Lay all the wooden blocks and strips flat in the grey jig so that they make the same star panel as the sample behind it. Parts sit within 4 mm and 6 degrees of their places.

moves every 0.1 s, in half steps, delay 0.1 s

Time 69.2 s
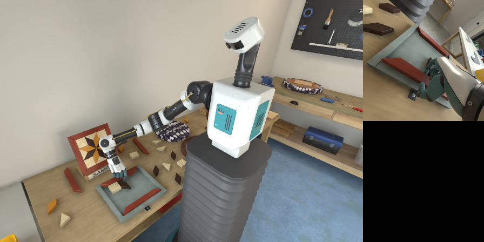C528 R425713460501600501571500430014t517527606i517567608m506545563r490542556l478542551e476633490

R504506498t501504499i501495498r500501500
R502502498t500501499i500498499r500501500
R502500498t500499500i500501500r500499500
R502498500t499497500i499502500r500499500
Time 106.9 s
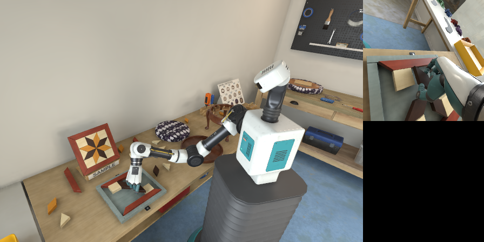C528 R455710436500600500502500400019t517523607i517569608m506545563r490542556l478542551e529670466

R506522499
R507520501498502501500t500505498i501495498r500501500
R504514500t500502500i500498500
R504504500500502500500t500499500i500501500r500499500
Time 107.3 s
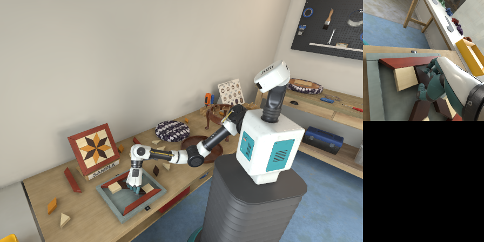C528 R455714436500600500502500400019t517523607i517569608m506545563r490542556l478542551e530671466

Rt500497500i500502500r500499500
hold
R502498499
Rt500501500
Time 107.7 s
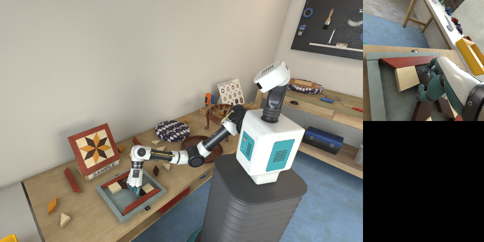C528 R455715436500600500501500400023t517520607i517571608m506545563r490541556l478542551e530671466

Rt500501500i500501500m500499505r500500503l500499504
R502484499m500500506r500499503l500499503
R502464499m500500506r500499507l501498506
R499452507500504500500t498491505i498511507m500500506l500499503
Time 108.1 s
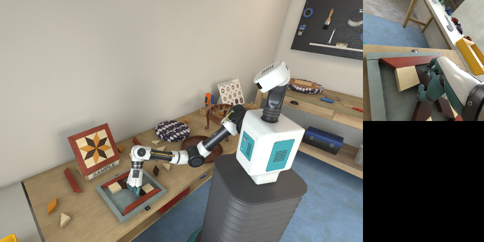C528 R455714436500600500501500400022t517521607i517572608m506544567r490541559l478541553e530671466

R494454525502510499500t498490506m500499505l500500503
R487468552502518499500r500500502l500500502
R477482579500528500500t499496503m500500502r500500502
R472494601500536500500r500500502
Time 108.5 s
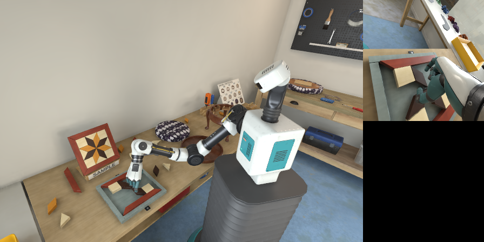C528 R454706441500600501495501400036t515512612i515583615m506543573r490540564l478540557e529670470

R468496615500542500500l501500501
R467496617500542500500r500500501
R467496617500542500500
R466496615501542502500l500499501
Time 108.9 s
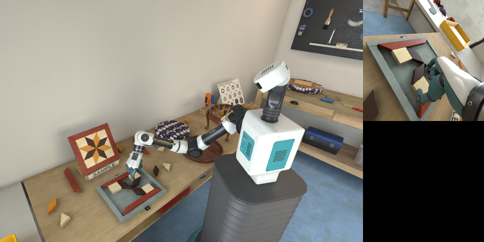C528 R448706463501600500469501405038t515511614i515583615m506544574r490540566l479540559e530669487

R468498615501542502500
R468498616501542502500
R467496617500542500500
R467496617500544500500
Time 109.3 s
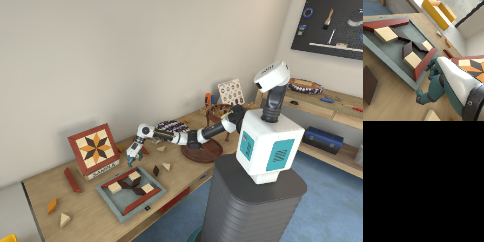C528 R441706486501600500443501418038t515511614i515583615m506544574r490540566l478539559e531664500

R467500617501544502500
R470508607501538502500
R475514584501530502500
R484514551501520502500
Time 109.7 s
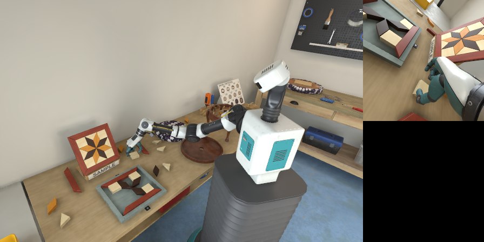C528 R434707509501600499422500437038t515511614i515583615m506544574r490540566l478539560e528658507

R495506522503510501500
R502500504
hold
hold
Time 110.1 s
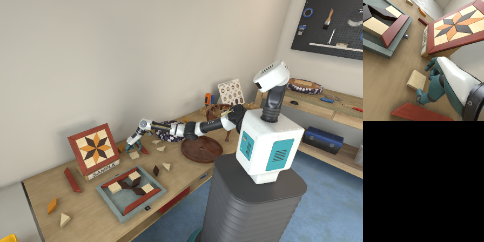C528 R432710516501600500417501445038t515511614i515583615m506544574r490540566l478539560e526655508

hold
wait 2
R505494496
hold
R504494498
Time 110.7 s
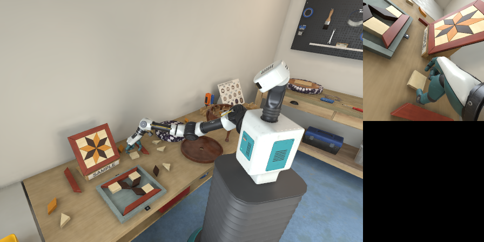C528 R432710516501600500417501445038t515511614i515583615m506544574r490540566l478539560e526656507

hold
hold
R504518498
R501538497
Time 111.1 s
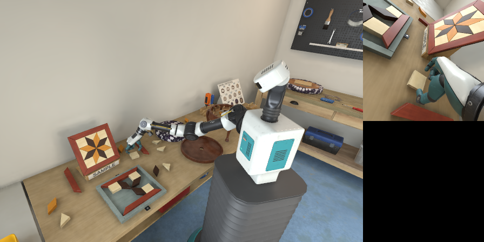C528 R432710516501600500417501445038t515511614i515583615m506544574r490540566l478539560e527656508

R503542496
R501526497t501503496i501495493
R504512498t501505493
R504502498t501505494i501496494
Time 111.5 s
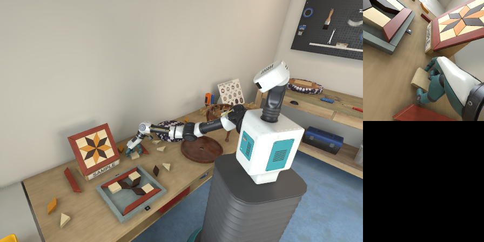C528 R432718516501600500417501444035t515512612i516580611m506544574r490540566l478539560e524655505

Rt501504496i501496498
Rt499500502i500498500
Rt499502503i500495500m500500498r500500498l501501498
Rt499505502i500493499m500500497r500500497
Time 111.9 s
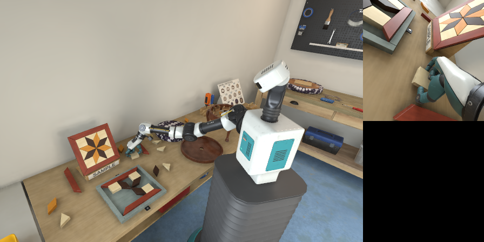C528 R432718516501600500417501445032t516515609i516578608m506544574r490540566l478539560e524655504

Rm500500497l501501497
R504484498t501507499m500500497r500500497
R504464498m500500497r500500497l500500498
R504446489t501506499m500500497l500500498
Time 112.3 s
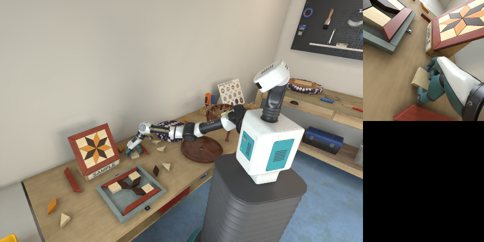C528 R432717516501600500417501444031t515515610i516577608m506544570r490540562l479540556e524655505

R507438472500498500500m500500497r500500497l500500498
R510446447500496500500
R513458423500496500500m500500497r500501497l500501498
R516476402500494500500
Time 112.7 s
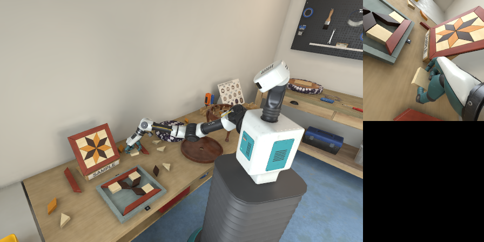C528 R433707509500600500418501443031t515515610i516577608m506544567r490540560l479540554e528658507

R515488391500494500500m500500497r500501498l500501498
R515494387500494500500
R516496389500494500500m500501498r500501498l500501498
R518496388497494499500
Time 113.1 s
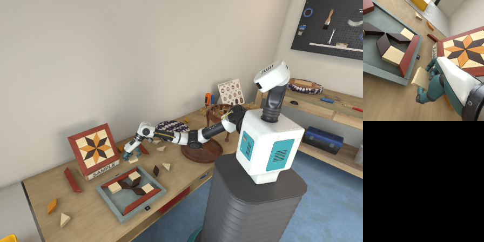C528 R435705488500600501420501440031t515515610i516577608m506544564r490541557l478541552e531665500

R518496388497494499500
R516496389500494500500r499502499
R515496387500492500500
R515496387500492500500
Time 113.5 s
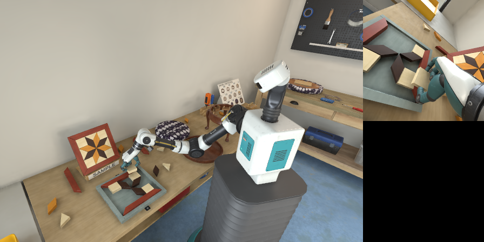C528 R438705466501600500422500437031t515515610i516577608m506545563r490543556l478542551e533671486

R516496389500494500500
R518496388500494500500
R516496389500494500500
R516498389500494500500
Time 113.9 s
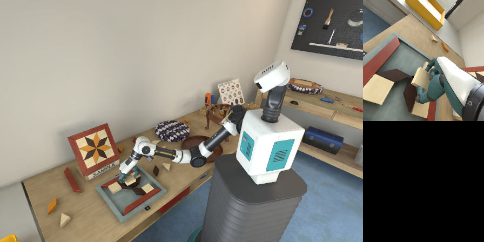C528 R441705444501600500425500433031t515515610i516577608m506545563r489543556l478542551e533674469

R516502389500494500500
R515510400501494502500
R513518419
R509520449
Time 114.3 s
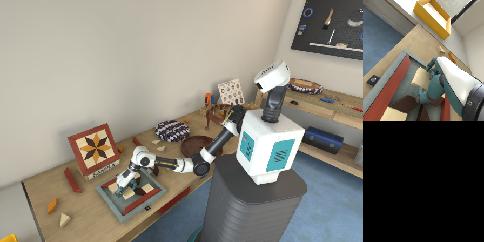C528 R443706424501600500428501431031t515515610i516577608m506545563r489543556l478542551e535673452

R506510475500498500500
hold
hold
hold
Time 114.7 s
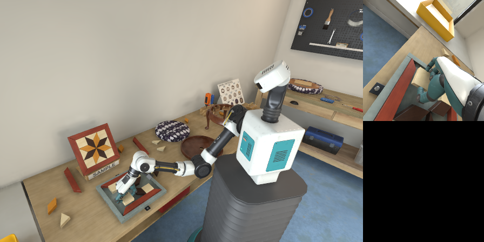C528 R444709419501600500429501430031t515515610i516577608m506545563r489543556l478542551e536672447

R502496499
hold
R500496500
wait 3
R502500499
R502506499499500498500
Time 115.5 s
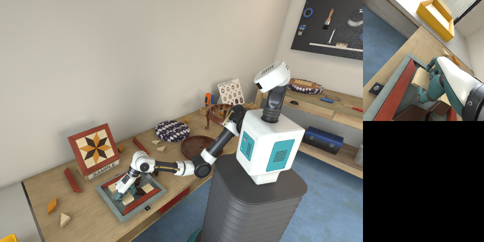C528 R443709419501600500429501430031t515515610i516577608m506545563r489543556l478542551e536672448

R502514499
R501518497
R505520496
R506520495t500505499i500497499
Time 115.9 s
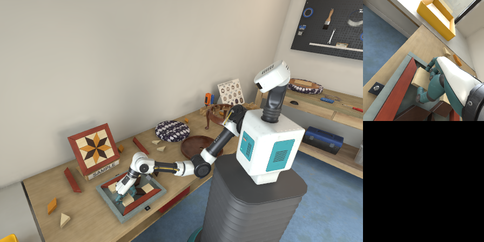C528 R443712419502600500429501430031t515515610i516577608m506545563r489543556l478542551e536672448

R505514497t500502500i500499500
R504506498t500499502i500501502
Rt499497504i499502505
Rt499498504
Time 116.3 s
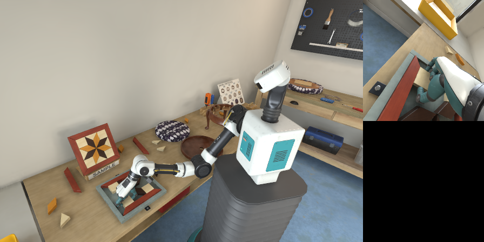C528 R444715419502600500429501430032t515515610i516578609m506545563r489543556l478542551e537672448

Rt500499503i500501503
Rt501500501i500502503m500500502r500499501l500499501
Rt499499500i500502502m500499505
R502486499t500499500i500502501m500499505r500499502
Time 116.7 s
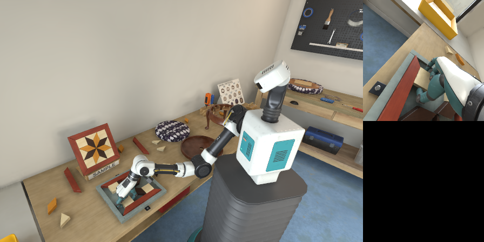C528 R444715419502600500429501430035t515513614i515581615m506545564r490543556l478541551e537672448

R502466499m500499504l500500501
R496450506501502502500t502504493i501497493m500500507r500498509l501498508
R491448519501506502500
R480460542501512502500i501496494
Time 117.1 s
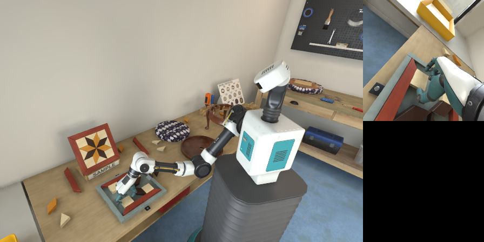C528 R443709419501600500428501430033t516514611i516580612m506543571r490541561l478540556e536672448

R468472568500520500500t500502497i500497498
R458482586500526500500t499501500i500498498
R455486592500528500500t500502499i500499500
R454486595500528500500
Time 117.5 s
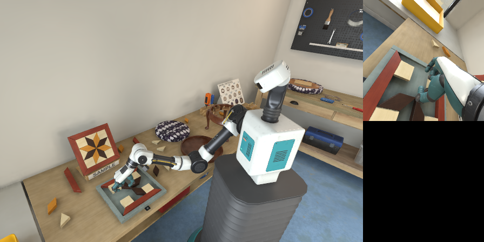C528 R436704433501600500419501441028t516517607i516576607m506544574r490540566l478539559e532671455

R452484595500528500500
R453484597501528502500
R453484597501530502500
R453484597501530502500
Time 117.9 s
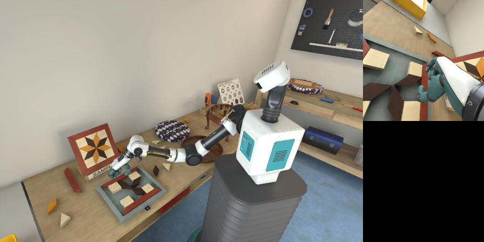C528 R427702452501600500410501457027t516518606i516576608m506544574r490540566l478539559e526668465

R453482597500530500500
R458484586500526500500
R466484569501520502500
R480488542503512501500
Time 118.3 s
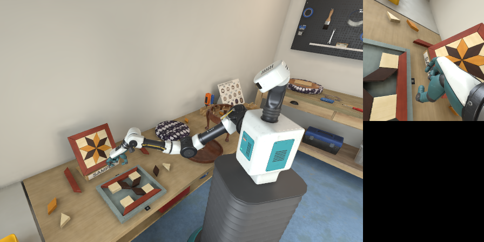C528 R418700471501600499403501475027t516518606i516576608m506544574r490540566l478539559e520662474

R493492519503506501500
hold
hold
hold
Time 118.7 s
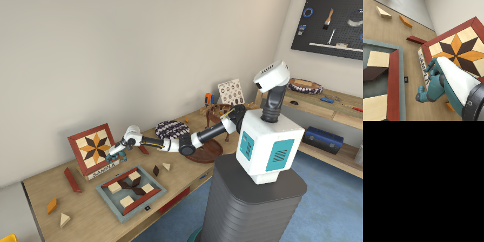C528 R416699475501600500402501479027t516518606i516576608m506544574r490540566l478539559e518659476

hold
B503502500
B509505500
R501496497 B516509500
B522513500
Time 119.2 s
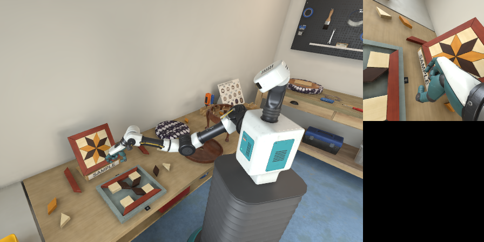C528 R415699474500600500402500479027t516518606i516576608m506544574r490540566l478539559e517659474

B527516500
B533520500
B538522500
B542524500
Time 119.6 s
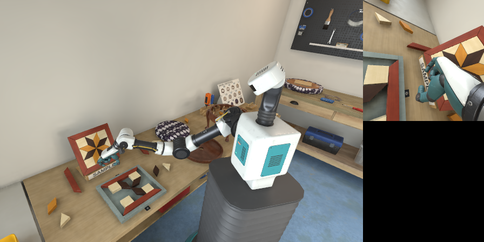C528 R406699465500600500402500479027t516518606i516576608m506544574r490540566l478539559e508659465

B545526501
B548528501
B550529500
B549529500
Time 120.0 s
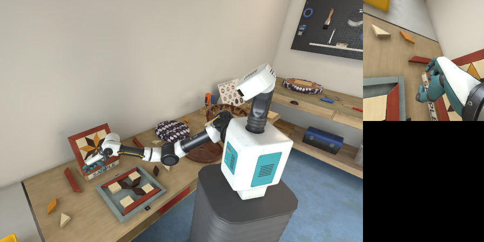C528 R391699450501600500402500479027t516518606i516576608m506544574r490540566l478539559e493659450

B550529500
B548528500
B546527500
B543525501
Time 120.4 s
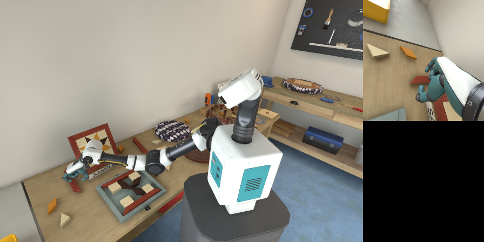C528 R374699433501600500402501479027t516518606i516576608m506544574r490540566l478539559e476659434

B539523501
B534520500
B530517500
B524514500
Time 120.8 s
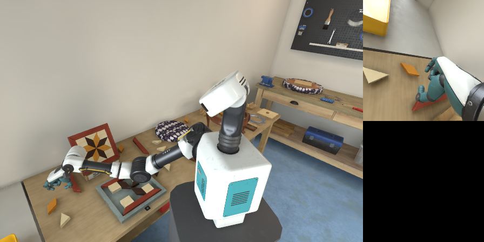C528 R360699419501600500402501479027t516518606i516576608m506544574r490540566l478539559e463659421

B518511500
B511506500
hold
hold
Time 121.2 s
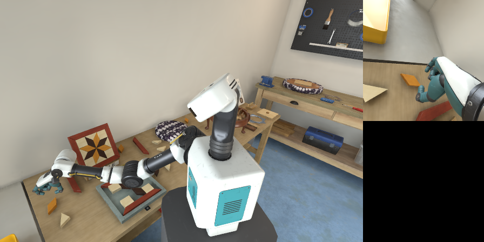C528 R354699413501600500402501479027t516518606i516576608m506544574r490540566l478539559e456660414

hold
hold
hold
hold
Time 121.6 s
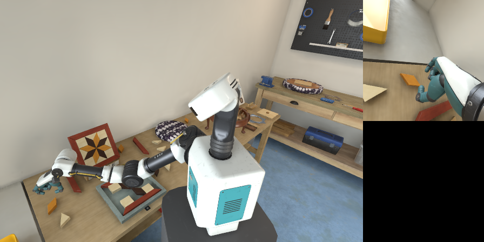C528 R354699413500600500402500479027t516518606i516576608m506544574r490540566l478539559e456659414

hold
hold
hold
hold
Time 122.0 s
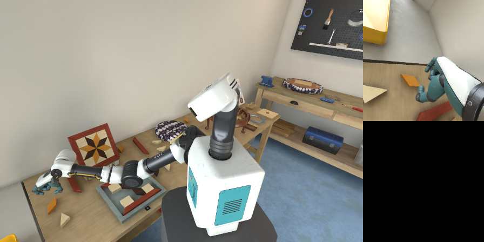C528 R354699413501600500402501479027t516518606i516576608m506544574r490540566l478539559e456659414

hold
R502508495500504500500
R503522492501508502500
R503544488501510502500
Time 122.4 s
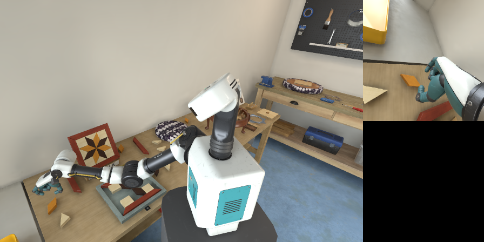C528 R354700413501600500402501481027t516518606i516576608m506544574r490540566l478539559e456659414

R505556487500510500500
R505542491500508500500
hold
hold
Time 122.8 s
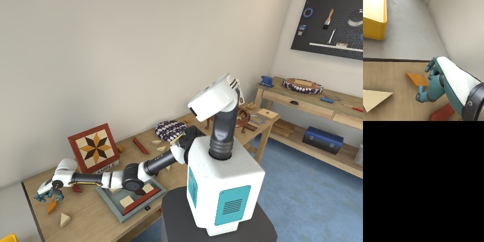C528 R354710411500600500401500486027t516518606i516576608m506544574r490540566l478539559e457661411

hold
hold
R498514496500496500500
R497532495500492500500
R498536496500492500500
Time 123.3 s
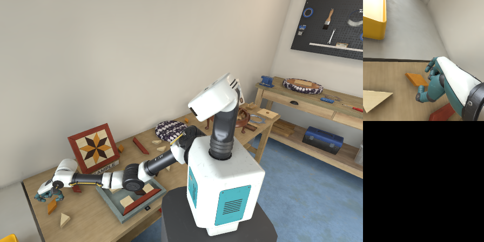C528 R354710411500600500401500486027t516518606i516576608m506544574r490540566l478539559e457661411

R501524497t501505500i501495500
R502510499
Ri500495500
Rt499497500i500495500
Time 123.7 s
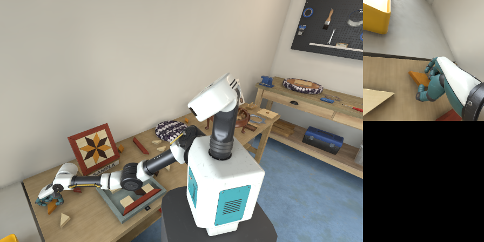C528 R353717410500600500402500482022t517521606i517573608m506544574r490540566l478539559e456660410

Rt499498500i500498499
Rt500502499i501496498m500500498r500500498l501500498
Rt501507498i501494497m500500497r500500497
Ri501494498m500500497l501501497
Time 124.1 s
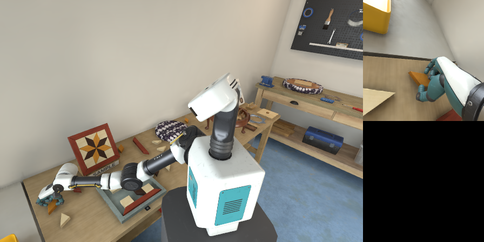C528 R353717410500600500402500482022t516520607i517570607m506544574r490540565l478539559e456660410

R504484498i501493498m500500497r500500497
R504464498m500500497r500500497l501501497
R510446502500504500500m500500497
R526440508500510500500t499506498m500500497r500500497l500500498
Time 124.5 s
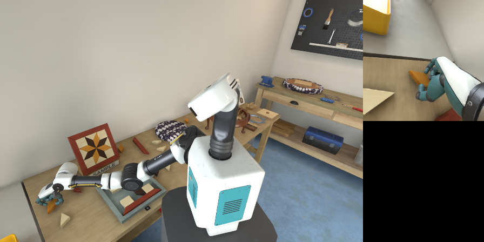C528 R353714410500600500402500482021t517522607i517571608m506544570r490540562l479540556e456660411

R551450516500518500500i501492497m500500497r500501497l500500498
R575466524500526500500
R594484531500534500500m500500497r500501498l500501498
R603494536500538500500
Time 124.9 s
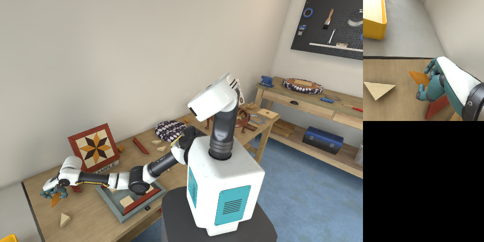C528 R362705413500600500400500494021t516522607i517571608m506544566r490541558l479540553e465668414

R607496536499540498500
R608498538499540498500m500501498r500501499l500501499
R607498536499540498500
R607498536501540497500
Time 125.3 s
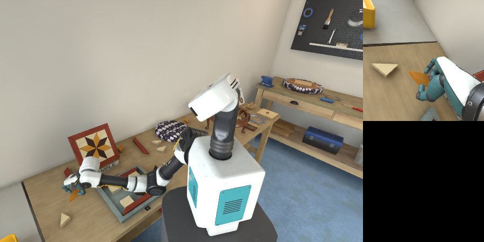C528 R382704420499600500402499520021t516522607i517571608m506544564r490542557l478541552e483679421

R608498538501542497500r500501499
R608498538502542499500
R608500538500542500500
R608498538499540498500
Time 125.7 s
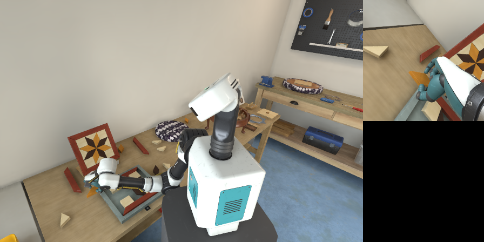C528 R403704428499600500411499546021t516522607i517571608m506545562r490543556l478542551e499684427

R608498538499540498500
R608498538501542497500
R607500536501542497500
R607500536501542497500
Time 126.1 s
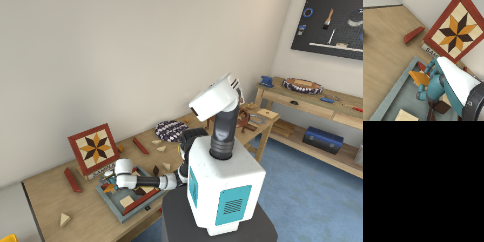C528 R424704435499600500427500568021t516522607i517571608m506545562r490543556l478542551e516685435

R606500539500540500500
R605502537500540500500
R597506534501536497500
R575510524501530497500
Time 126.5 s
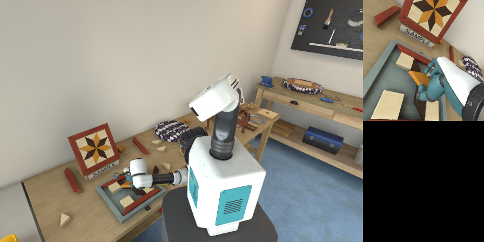C528 R445705443499600500449500586021t516522607i517571608m506545562r490543556l478542551e532680444

R547510516501520497500
R522506505
hold
R499498498
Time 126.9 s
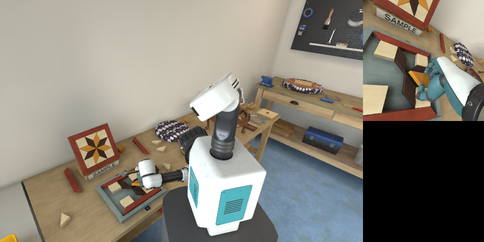C528 R456707446500600500462500592021t516522607i517571608m506545562r490543556l478542551e540676448

R499498498
hold
hold
hold
R497498495
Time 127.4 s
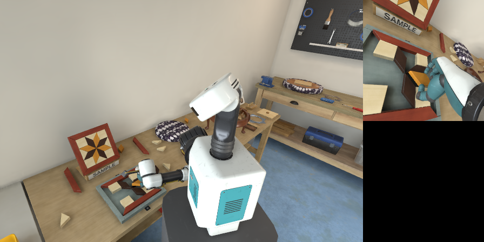C528 R456707447500600500462500592021t516522607i517571608m506545562r490543556l478542551e540676449

R497500495
hold
hold
hold
